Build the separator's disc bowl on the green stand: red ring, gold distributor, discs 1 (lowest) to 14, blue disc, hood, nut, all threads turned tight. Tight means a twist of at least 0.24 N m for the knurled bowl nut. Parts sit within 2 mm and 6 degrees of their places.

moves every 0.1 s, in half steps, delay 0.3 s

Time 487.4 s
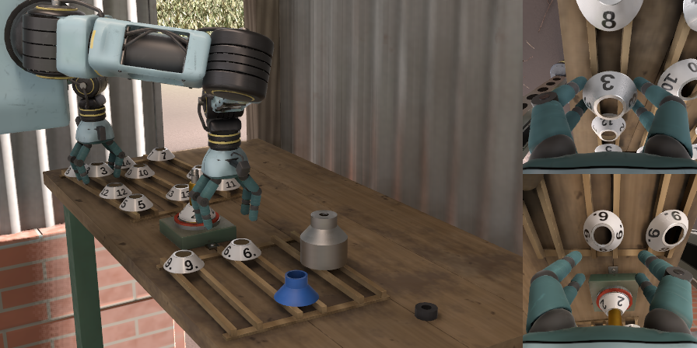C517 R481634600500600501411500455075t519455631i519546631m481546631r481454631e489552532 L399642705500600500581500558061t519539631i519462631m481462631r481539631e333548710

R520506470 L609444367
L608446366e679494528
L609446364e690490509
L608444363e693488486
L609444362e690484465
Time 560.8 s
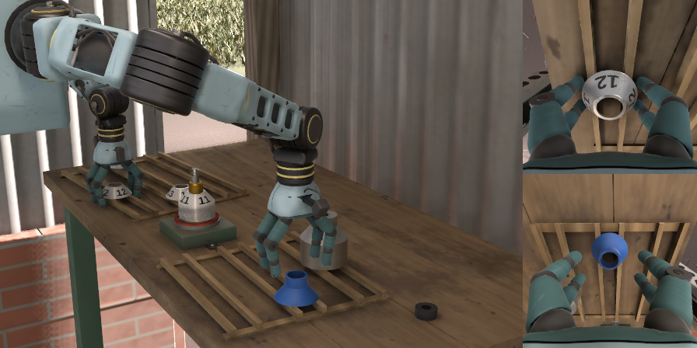C517 R510634549500600500411500455075t519454631i519546631m481546631r481454631e467547494 L411651687500600500582500558068t519543631i519458631m481459631r481541631e356553717

L507456488t500495499i500507499m500507499r500493499
L528436466t500501500i500499500m500498500r500501500
L551424441m500498500
L574420416
L586420402
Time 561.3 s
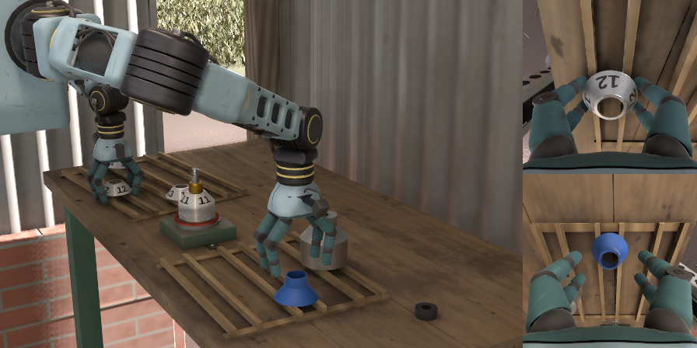C517 R510634550500600500411500455075t519454631i519546631m481546631r481454631e467547494 L412648686500600500582500558058t519538631i519463631m481464631r481537631e355552717

L592420394e640488494
L595422391t500499500i500501500m500501500r500499500e647482481
L595422391t500498500i500502500r500498500e650478466
L595422391m500502500e643474455
L593422390
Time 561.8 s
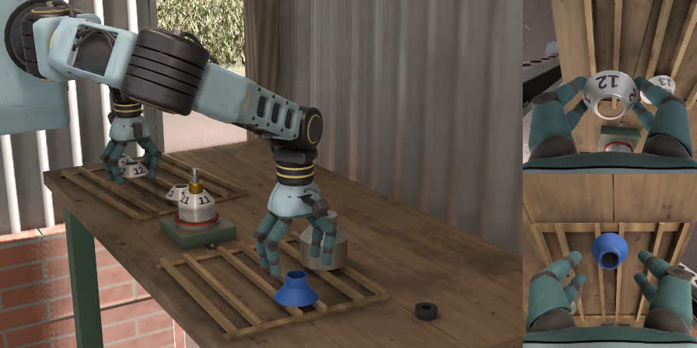C517 R510634550500600500411500455075t519454631i519546631m481546631r481454631e467547494 L426633671500600501582500558061t519540631i519462631m481462631r481538631e373551718

L593424390
L594438389i500501500m500501500
L594456389r500499500
L583480402
L565496424
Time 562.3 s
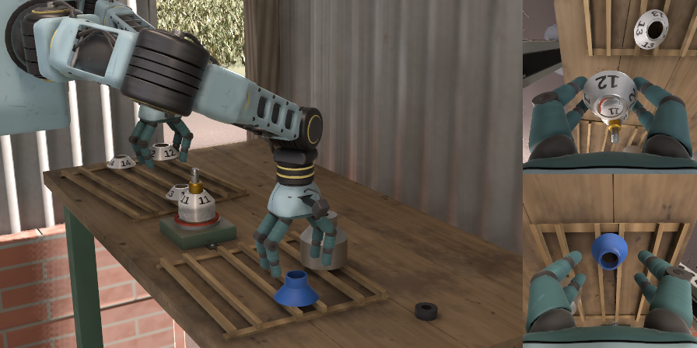C517 R510634549500600500411500455075t519454631i519546631m481546631r481454631e467547494 L446617649499600501582500558059t519538631i519463631m481463631r481537631e402546709

L538502454
Lm500500499
L504502495
hold
Lm500500501
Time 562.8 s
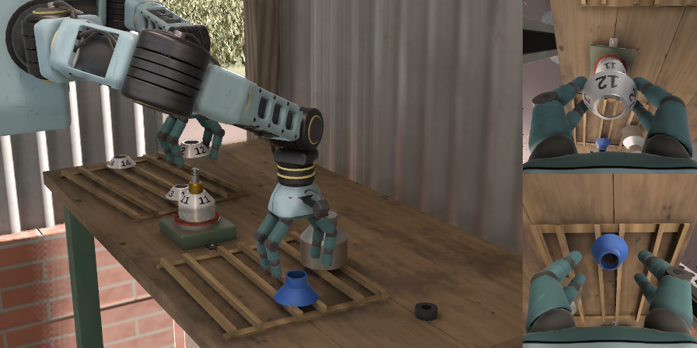C517 R510634549500600500411500455075t519454631i519546631m481546631r481454631e467547494 L462612631499600501582500558059t519538631i519463631m481463631r481537631e420546693

Lt500500499
hold
Lm500501500
hold
Lt500500501
